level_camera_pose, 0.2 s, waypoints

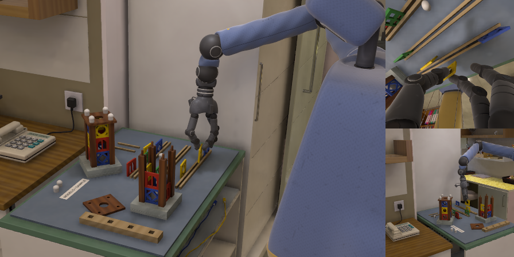R 58 822 1772, -5 98 -20, 84 15 53, 22, tips 0 -12 176, 15 57 178, -15 8 177. Base. Camera 930, 1 39 92, 100 -4 0
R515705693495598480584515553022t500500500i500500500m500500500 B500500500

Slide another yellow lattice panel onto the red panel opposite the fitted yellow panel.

R514693689495598479584515552007t500503499m500496498
